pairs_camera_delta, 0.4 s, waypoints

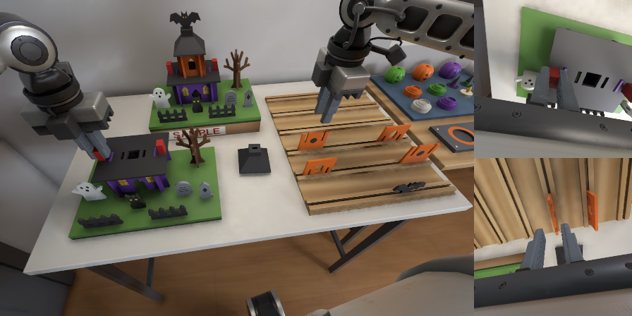R 193 -100 484, 0 64 77, 14 76 -63, 24. L -280 -13 440, 0 64 76, 99 -11 9, 12. Base. Head -17 50. Camera 438, 0 -64 -77

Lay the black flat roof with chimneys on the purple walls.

R: position x=+0 y=+0 z=+0 | L: position x=+0 y=+1 z=+1 grip=+22
